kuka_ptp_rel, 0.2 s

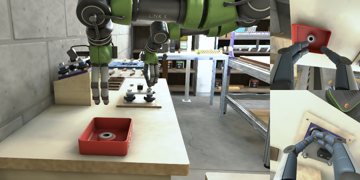R joints -21 16 70 -37 -69 -109, 579 -97 69, 0 1 -100, -75 66 1, 6, tips 0 -11 144, 12 10 145, -12 12 146. L joints 25 19 75 40 -94 90, 562 366 125, 0 0 -100, 38 -93 0, 32, tips 0 25 145, 12 -25 146, -12 -25 147. Torso joints 829. Base. Camera 259 896 291, 36 -90 -24, -93 -37 0

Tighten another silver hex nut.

R: PTP_REL {A1 -0.35, A2 4.92, A3 -7.35, A4 -0.25, A5 -12.76, A6 19.39}
R: GRIP(0.0)
R: SET_thumb({thumb_x 0.0, thumb_y 1.5, thumb_z -0.6})
R: SET_index({index_x 0.0, index_y -1.6, index_z -0.1})
R: SET_middle({middle_x 0.0, middle_y -1.5, middle_z -0.3})
